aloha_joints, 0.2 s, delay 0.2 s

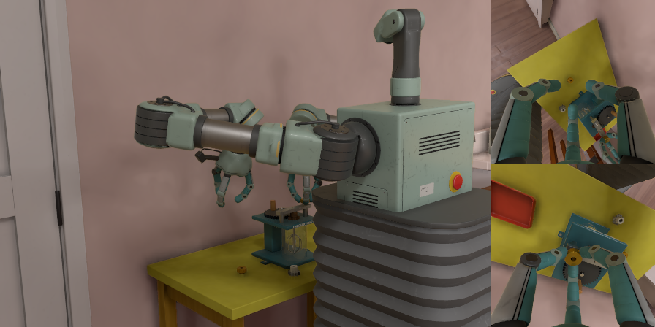R joints 80 31 -76 107 -141 126 128, 474 -129 182, 0 0 -100, 15 99 0, 22, tips 0 -18 147, 17 10 146, -16 9 147. L joints 104 46 -98 134 -136 99 60, 454 179 248, 40 -3 -92, 92 4 40, 45, tips 0 31 146, 26 -15 147, -27 -16 147. Torso joints 400. Base. Camera -829 1146 661, 76 -62 -20, -63 -77 -3
[1.810, 0.810, -1.702, 2.331, -2.367, 1.731, 1.052, 0.32, 0.000, 0.031, 0.146, 0.026, -0.015, 0.147, -0.027, -0.016, 0.147, 1.388, 0.549, -1.322, 1.861, -2.459, 2.199, 2.228, 0.15, 0.000, -0.018, 0.147, 0.017, 0.010, 0.146, -0.016, 0.009, 0.147, 0.400, 0.000, 0.000, 0.000]

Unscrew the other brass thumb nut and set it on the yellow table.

[1.824, 0.810, -1.695, 2.328, -2.351, 1.738, 1.043, 0.32, 0.000, 0.031, 0.146, 0.027, -0.015, 0.147, -0.027, -0.016, 0.147, 1.520, 0.565, -1.487, 1.861, -2.267, 2.015, 1.327, 0.05, 0.000, -0.008, 0.142, 0.007, 0.004, 0.141, -0.005, 0.002, 0.141, 0.394, 0.000, 0.000, 0.000]
